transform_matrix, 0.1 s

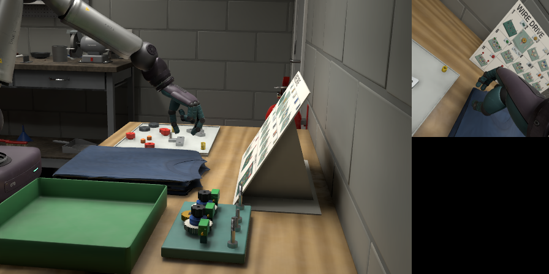R 522 276 97, 0 0 -100, 100 6 0, 32, tips 15 23 124, 24 70 125, 6 70 126, -10 40 66, -21 39 60. Base. Camera 733 -1094 412, -11 97 -24, 99 11 2
matrix: -0.061 0.998 0.002 0.522 0.998 0.061 -0.005 0.276 -0.005 0.002 -1.000 0.097; gripper: 0.032; thumb: 0.015 0.023 0.124; index: 0.024 0.070 0.125; middle: 0.006 0.070 0.126; ring: -0.010 0.040 0.066; little: -0.021 0.039 0.060
base: 0.000 0.000 0.000

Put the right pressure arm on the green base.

matrix: -0.082 0.997 0.002 0.502 0.997 0.082 -0.005 0.353 -0.006 0.001 -1.000 0.083
